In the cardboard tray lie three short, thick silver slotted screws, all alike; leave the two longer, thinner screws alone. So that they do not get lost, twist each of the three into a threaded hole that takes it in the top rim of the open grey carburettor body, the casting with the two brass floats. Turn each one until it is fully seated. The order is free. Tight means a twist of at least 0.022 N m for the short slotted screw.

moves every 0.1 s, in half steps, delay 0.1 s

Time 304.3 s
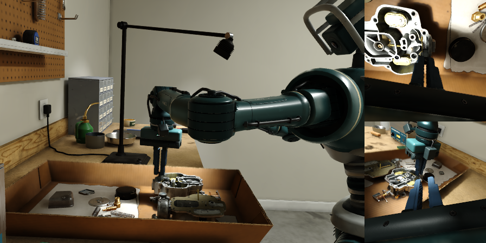C509 R513548505428521433432458560012e615555578 L486574472500600500406500533007e513522402

L500500500500610500500
L502500500500610500500
L502500500498608500500
L502500500498608500500
L500502500500610498500
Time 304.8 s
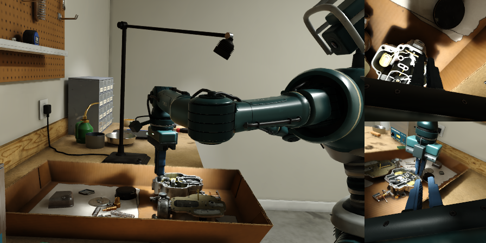C509 R513548505428521433432458560012e615555578 L486574472500600500481500598007e513523402

L500502500500610498500e500496498
L500502498500608500500
L500502498500608500500
L500502498498602500500
L500502498498564500500
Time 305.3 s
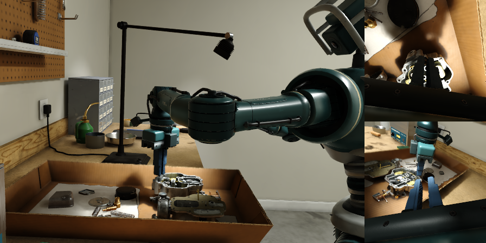C509 R513548505428521433432458560012e615555578 L486574472500600500575500566007e513522402

hold
hold
hold
L500500500500452500506
L500500500500406500500
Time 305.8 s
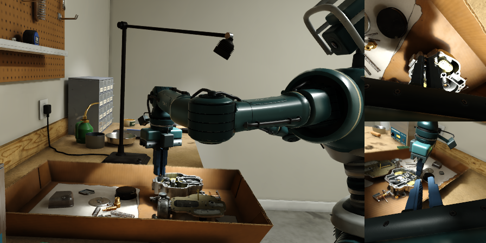C509 R513548505428521433432458560012e615555578 L486574472500600500583500555007e513523402

L500500500500392500500
L500500500500392500500e500494498
L500500500500392500500
L500498500500392502500
L500500500500392502500
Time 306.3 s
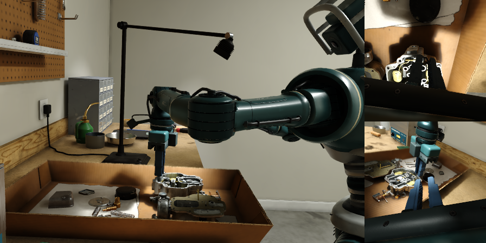C509 R513548505428521433432458560012e615555578 L486574472500600500496500600013e513522402

L500500500500390500500
L500500500500390500500
L500500500500390500500
L500500500500392500500
L500500500500392502500e500496498
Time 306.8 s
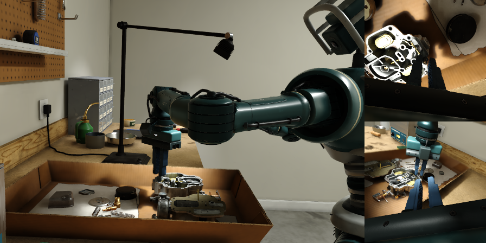C509 R513548505428521433432458560012e615555578 L486574472500600500411500547013e513523402

L500500500500390502500
L500500500502390500500
L500500500502392500500
L500500500500392500500
L500500500500392500500
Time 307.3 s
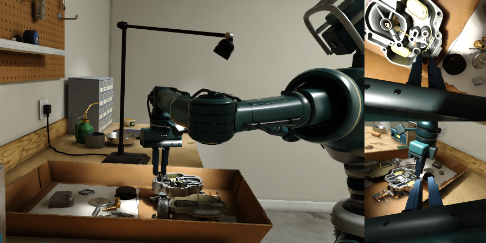C509 R513548505428521433432458560012e615555578 L486574472500600500415500447013e513523402

L500500500500392500500
L500500500500390500500e500496498
L500500500500390500500
L500500500500392500500
L500500500500392500500
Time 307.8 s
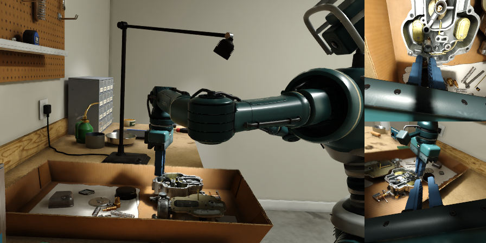C509 R513548505428521433432458560012e615555578 L486574472500600500503500400013e513523402

L500500500500390502500
L500500500500390502500
L500500500502392500500e500494498
L500500500502392500497
L500498500500392500497
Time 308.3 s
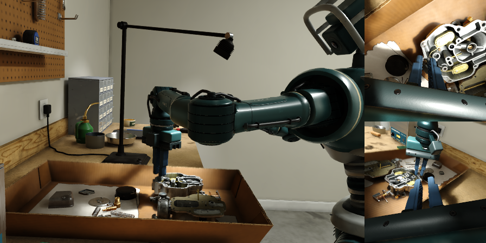C509 R513548505428521433432458560012e615555578 L486574472500600500588500452013e513522402

L500500500500406500497
L500502500500484500500
L500502500500566500500
L500502500500602500500
L500502500500608500497
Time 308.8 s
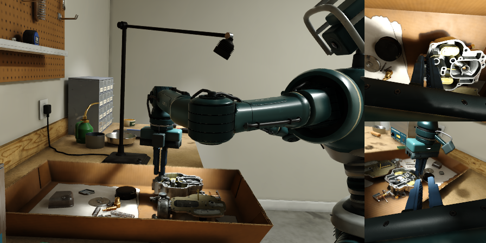C509 R513548505428521433432458560012e615555578 L486574472500600500594500465007e513523402

L500502500500608500500
L500502500498610500500
L500502500498610500500e498492502
L500502500500608498500
L500502500500608498500
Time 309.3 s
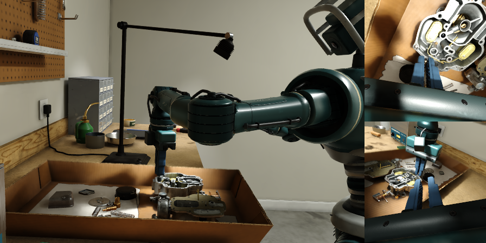C509 R513548505428521433432458560012e615555578 L486574472500600500517500401006e513522402

L500502500500610500500
L500502500500610500500
L500502500500608500500
L500502500498608500500
L500502500498608500500
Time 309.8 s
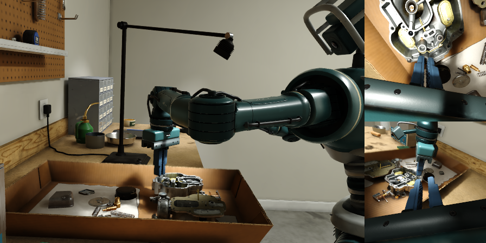C509 R513548505428521433432458560012e615555578 L486574472500600500424500436006e513523402

L500502500500610498500
L500502500500610498500
L500502500500608500500
L500502500498608500500e498494502
L500502500498610500500
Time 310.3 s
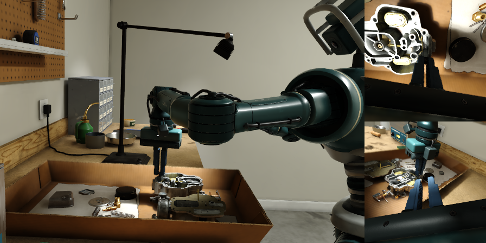C509 R513548505428521433432458560012e615555578 L486574472500600500406500533006e513522402

L500502500500610500500
L500502500500608500500
L500502500500608500500
L500502500500610500500
L500502500500610500500
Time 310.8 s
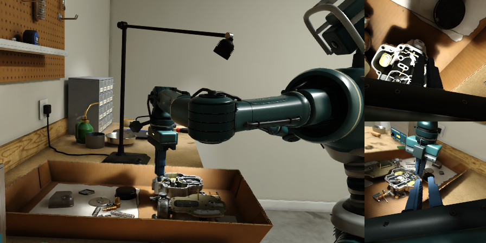C509 R513548505428521433432458560012e615555578 L486574472500600500481500598006e513522402

L500502500498608500500
L500502500498608500500
L500502500500610498500
L500502500500602498500e500496498
L500502500500562500500
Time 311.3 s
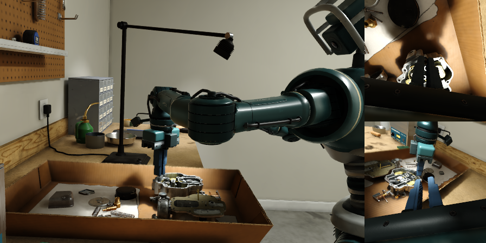C509 R513548505428521433432458560012e615555578 L486574472500600500575500566006e513522402

L500502500500522500500
hold
hold
L500502500500452500506
L500502500500406500500
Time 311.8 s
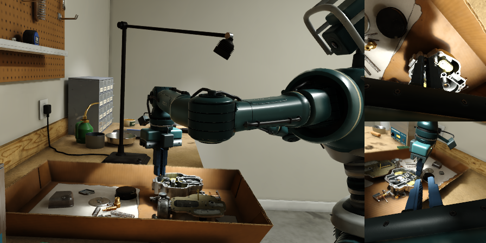C509 R513548505428521433432458560012e615555578 L486574472500600500584500555006e513522402

L500500500500390502500
L500498500500390502500
L500498500500392500500
L498500500500392500500e500496498
L500500500500390500500
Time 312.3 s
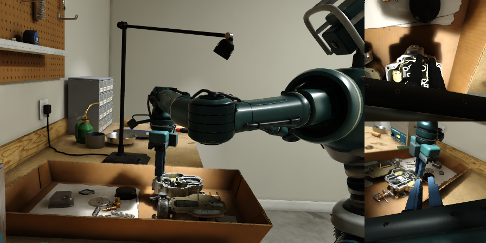C509 R513548505428521433432458560012e615555578 L486574472500600500496500600012e513522402

L500500500500390500500
L500500500500392500500
L500500500500392502500
L500500500500392502500
L500500500500390500500
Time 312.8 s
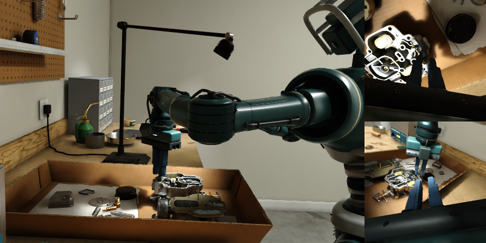C509 R513548505428521433432458560012e615555578 L486574472500600500412500547012e513523402

L500500500500390500500e498494502
L500500500500392500500
L500500500502392500500
L500500500500390500500
L500500500500390500500
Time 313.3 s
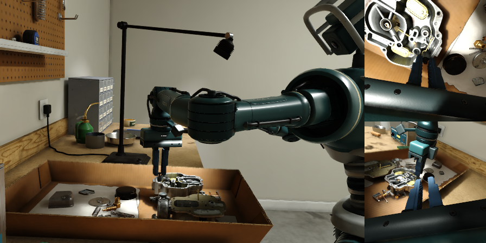C509 R513548505428521433432458560012e615555578 L486574472500600500415500447012e513522402

L500500502500392502500
L500500500500392502500
L500500500500390500500
L500500498502390500500
L500500500502392500500e500492498
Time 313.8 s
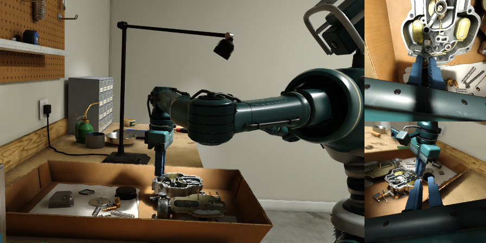C509 R513548505428521433432458560012e615555578 L486574472500600500503500400012e513523402

L500500500500392500500
L500500500500390500500
L500502500500390500500
L500500500500392502497
L500498500500392502497
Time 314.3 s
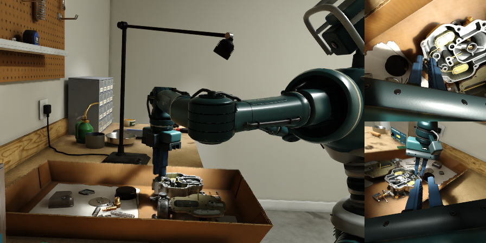C509 R513548505428521433432458560012e615555578 L486575472500600500588500452012e513523402

L500500500500406500497
L500502500500482500500
L500502500500566500500
L500502500500604500500
L500502500500610500500e500492498
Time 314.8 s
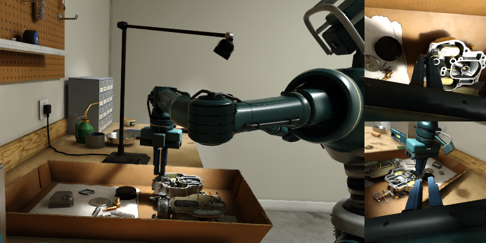C509 R513548505428521433432458560012e615555578 L486574472500600500594500465007e513523402

L500502500500610498500
L500502500500610498500
L500502500500608500500
L500502500500608500500
L500502500498610500500
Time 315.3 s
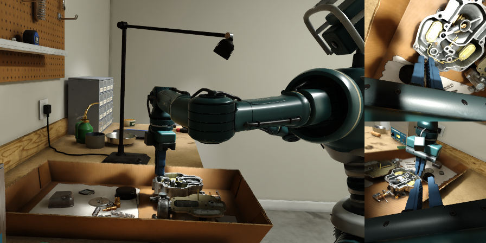C509 R513548505428521433432458560012e615555578 L486574472500600500517500401007e513522402

L500502500498608500500
L500502500500608498500
L500502500500610498500
L500502500500610500500
L500502500500608500500
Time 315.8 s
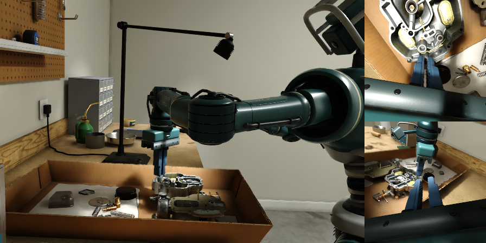C509 R513548505428521433432458560012e615555578 L486574472500600500423500436007e513523402

L500502500498608500500e498494502
L500502500498610500500
L500502500500610500500
L500502500500608498500
L500502500500608500500
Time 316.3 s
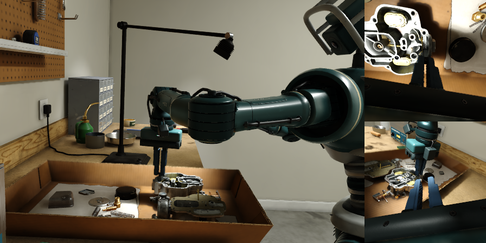C509 R513548505428521433432458560012e615555578 L486574472500600500406500534007e513522402

L500502500500610500500
L500502500498610500500
L500502500498608500500
L500502500500608500500
L500502500500610500500e500494498
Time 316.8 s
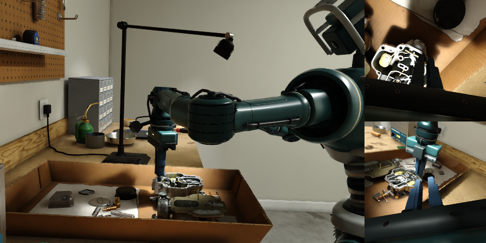C509 R513548505428521433432458560012e615555578 L486574472500600500481500598007e513523402

L500502500500610500500
L500502500500608500500
L500502500498608500500
L500502500498602500500
L500502500500564498500
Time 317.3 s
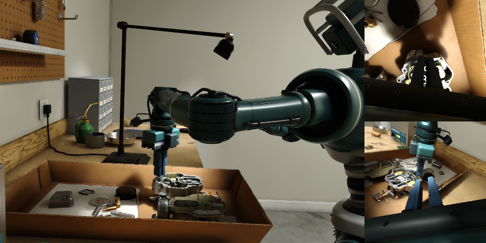C509 R513548505428521433432458560012e615555578 L486574472500600500575501567007e513522402

hold
L500502500500502500500
hold
L500502500500492500506
L500502500500454500500
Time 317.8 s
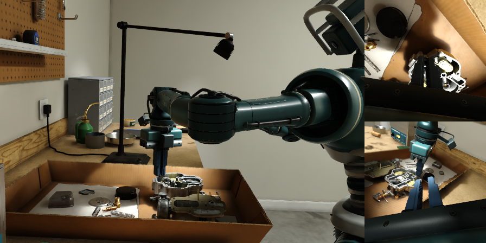C509 R513548505428521433432458560012e615555578 L486574472500600500585500552007e513522402

L500502500500412500500
L500498500500394502500
L500498500500390502500e500494498
L500500500500390500500
L498500500502390500500
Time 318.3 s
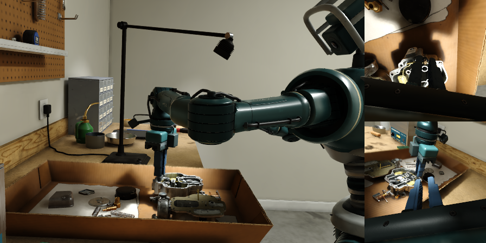C509 R513548505428521433432458560012e615555578 L486575472500600500516500599013e513522402

L500500500500392500500
L500500500500392500500
L500500502500390502500
L500500500500390502500
L500500500500392500500
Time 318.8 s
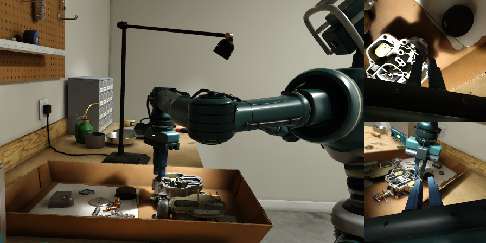C509 R513548505428521433432458560012e615555578 L486575472500600500423500564013e513523402

L500500500500392500500e498494502
L500500500500392500500
L500498500502390500500
L500500500500390500500
L500500500500392500500
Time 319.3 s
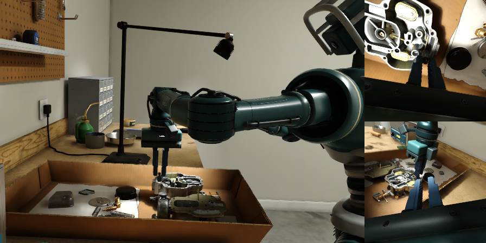C509 R513548505428521433432458560012e615555578 L486574472500600500406500466013e513522402

L500502500500392500500
L500500500500392502500
L500500500500390502500
L500500500500390500500
L500500500502392500500e500492498
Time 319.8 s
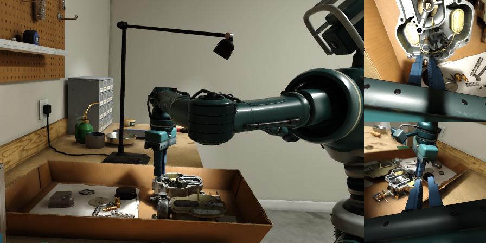C509 R513548505428521433432458560012e615555578 L486575472500600500482499402013e513523403

L500500500502392500500
L500500500500390500500
L500500500500390500500
L500500500500392500500
L500500498500392502497
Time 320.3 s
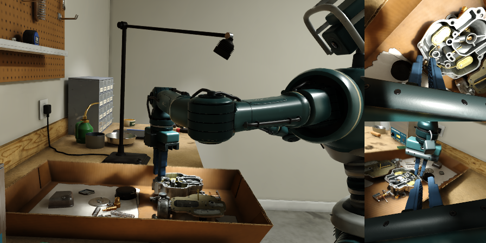C509 R513548505428521433432458560012e615555578 L486575472500600500576500435013e513523402

L500500500500392502497
L500500500500406500500
L500500500500482500497
L500500500500564500500
L500500500500602500500
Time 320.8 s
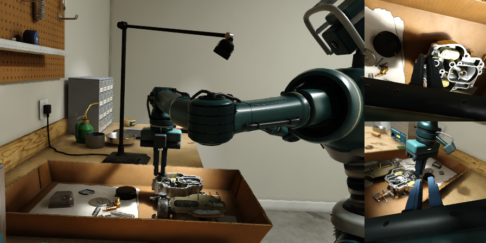C509 R513548505428521433432458560012e615555578 L486575472500600500599500484007e513523402

L500500500500610500500e500492498
L500500500500610498500
L500500500500610498500
L500500500500608500500
L500500500500608500500
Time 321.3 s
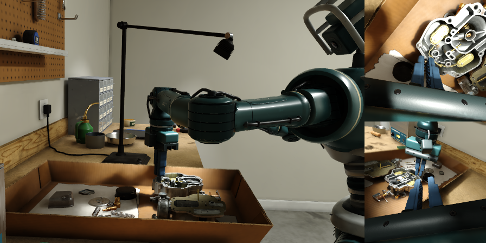C509 R513548505428521433432458560012e615555578 L486575472500600500537500407007e513522402

L500500500500610500500
L500500500498610500500
L500500500498608500500
L500500500500608500500
L500500500500610500500
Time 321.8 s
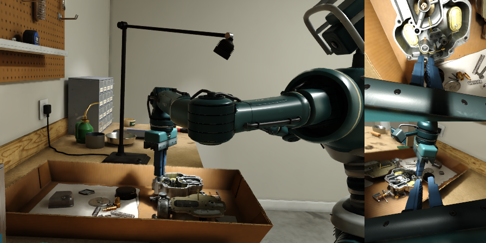C509 R513548505428521433432458560012e615555578 L486575472500600500439500421007e513523402

L500500500500610500500e500494498
L500500500498608498500
L500500500498608500500
L500500500500610500500
L500500500500610500500
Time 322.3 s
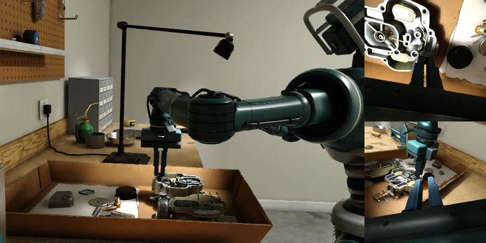C509 R513548505428521433432458560012e615555578 L486575472500600500401500513007e513523402

L500500500500608500500
L500500500500608500500
L500500500500610500500
L500500500498610500500
L500500500498610500500e498494502
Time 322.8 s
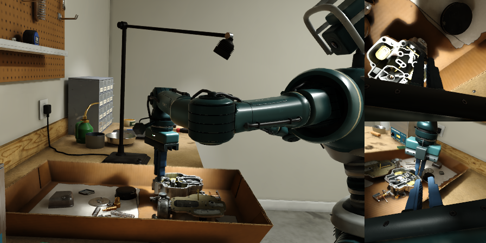C509 R513548505428521433432458560012e615555578 L486575472500600500461500592007e513523402

L500500500500608500500
L500500500500608500500
L500500500500610500500
L500500500500608498500
L500500500500600498500
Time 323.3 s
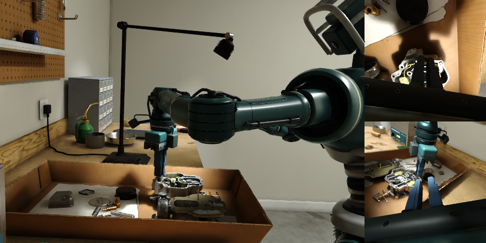C509 R513548505428521433432458560012e615555578 L486575472500600500560500580007e513522402

L500500500500564500500
hold
hold
hold
L500500500500454500506
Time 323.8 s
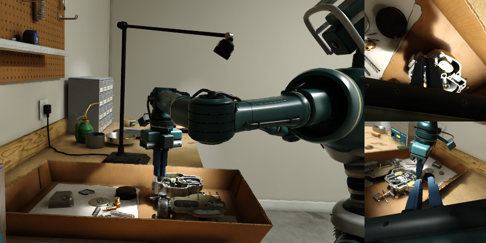C509 R513548505428521433432458560012e615555578 L486575472500600500586500551007e513523402

L500500500500408500500
L500500500500392500500e498494502
L500500500500392500500
L500498500500390502500
L500500500500390500500
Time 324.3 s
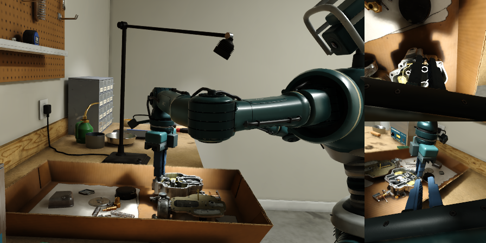C509 R513548505428521433432458560012e615555578 L486575472500600500517500599013e513522402

L500500500500392500500
L500500500500392500500
L500502500500392500500
L500502500500390500500
L500500500500390502500
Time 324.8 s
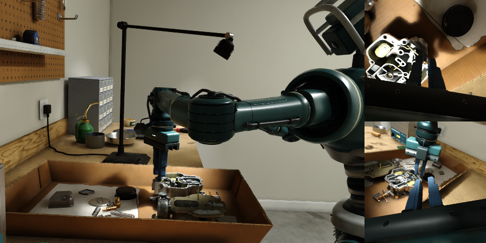C509 R513548505428521433432458560012e615555578 L486575472500600500423500564013e513523402

L500498500500392502500e500494498
L500500500500392500500
L500500500502390500500
L500500500502390500500
L500500500500392500500
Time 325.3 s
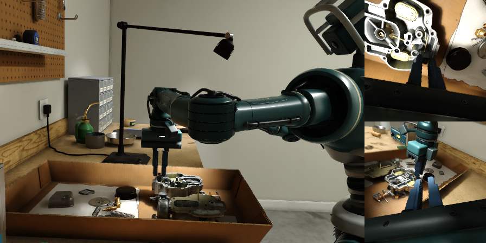C509 R513548505428521433432458560012e615555578 L486575472500600500406500466013e513522402

L500500500500392500500
L500500500500392500500
L500500500500390500500
L500500500500390500500e500496498
L500500500500392500500
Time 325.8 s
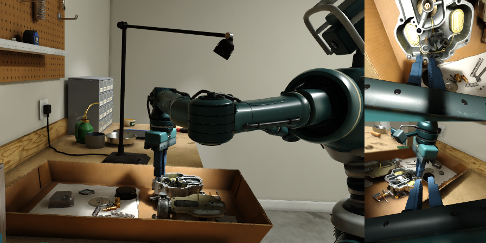C509 R513548505428521433432458560012e615555578 L486575472500600500482500402013e513523402

L500500500500392502500
L500500500500390502500
L500500500502390500500
L500500500502392500500
L500500500500392500497
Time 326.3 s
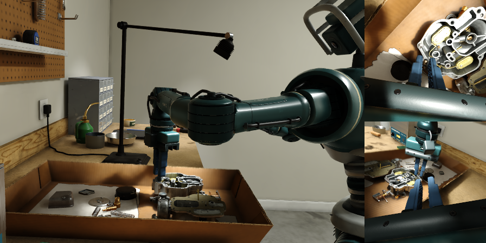C509 R513548505428521433432458560012e615555578 L486575472500600500576500435013e513523402

L500500500500392500497e498492502
L500500500500406500497
L500498500500482500500
L500500500500564500500
L500500500500602500500
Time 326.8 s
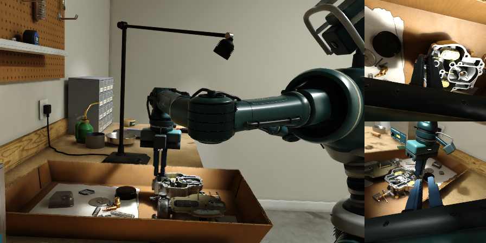C509 R513548505428521433432458560012e615555578 L486575472500600500599500485007e513522402

L500500500500610500500
L500500500500610500500
L500500500500610500500
L500500500500610500500
L500500500500608500500
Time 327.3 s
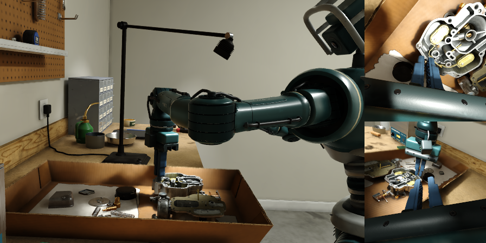C509 R513548505428521433432458560012e615555578 L486575472500600500536500407007e513523402

L500500500498608500500
L500500500498608500500
L500500500500608498500
L500500500500610498500e500494498
L500500500500610500500
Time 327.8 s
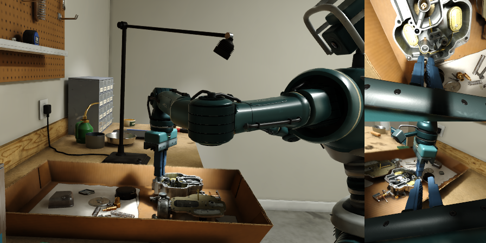C509 R513548505428521433432458560012e615555578 L486575472500600500439500421007e513523402

L500500500500608500500
L500500500498608500500
L500500500498610500500
L500500500500610500500
L500500500500608500500
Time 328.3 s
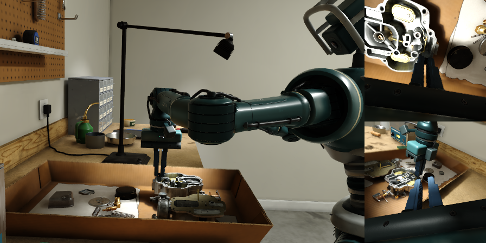C509 R513548505428521433432458560012e615555578 L486575472500600500401500514007e513523402

L500500500500608500500
L500500500500610500500e498496504
L500500500500608500500
L500500500500608500500
L500500500498610500500
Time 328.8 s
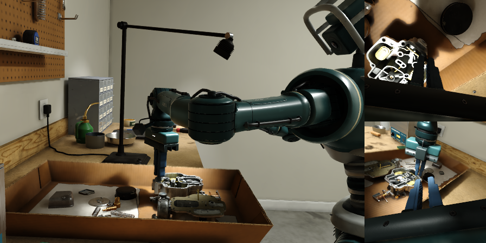C509 R513548505428521433432458560012e615555578 L486575472500600500461500592007e513523402

L500500500498610500500
L500500500500608500500
L500500500500610500500e500494498
L500500500500608498500
L500500500500600498500
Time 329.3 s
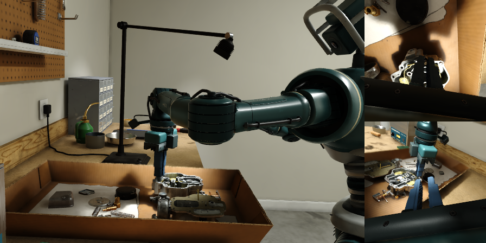C509 R513548505428521433432458560012e615555578 L486575472500600500560500580007e513522402

L500500500500562500500
L500500500500522500500
L500500500500504500500
hold
L500500500500492500506
